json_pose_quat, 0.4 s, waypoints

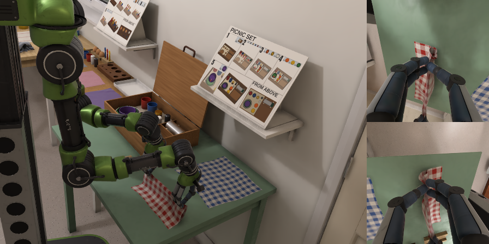R 470 -229 84, -20 -8 -98, -90 -37 22, 0, tips 0 -8 145, 12 4 146, -12 4 146. L 386 -20 84, -21 -8 -97, 90 36 -23, 0, tips 0 6 145, 12 -6 147, -12 -6 147. Base. Camera 122 -1214 1027, 27 83 -49, 96 -26 9
{"right": {"position": [0.470, -0.229, 0.084], "rotation": [0.091, 0.825, -0.554, -0.063], "gripper": 0.000, "thumb": [0.000, -0.008, 0.145], "index": [0.012, 0.004, 0.146], "middle": [-0.012, 0.004, 0.146]}, "left": {"position": [0.386, -0.020, 0.084], "rotation": [0.064, -0.557, -0.823, 0.094], "gripper": 0.000, "thumb": [0.000, 0.006, 0.145], "index": [0.012, -0.006, 0.147], "middle": [-0.012, -0.006, 0.147]}, "base": [0.000, 0.000, 0.000]}

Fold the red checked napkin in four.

{"right": {"position": [0.499, -0.218, 0.060], "rotation": [0.131, 0.820, -0.550, -0.088], "thumb": [0.000, 0.006, 0.137], "index": [0.012, -0.007, 0.141], "middle": [-0.012, -0.007, 0.141]}, "left": {"position": [0.415, -0.009, 0.059], "rotation": [0.088, -0.554, -0.817, 0.132], "thumb": [0.000, -0.010, 0.137], "index": [0.012, 0.006, 0.141], "middle": [-0.012, 0.007, 0.141]}}
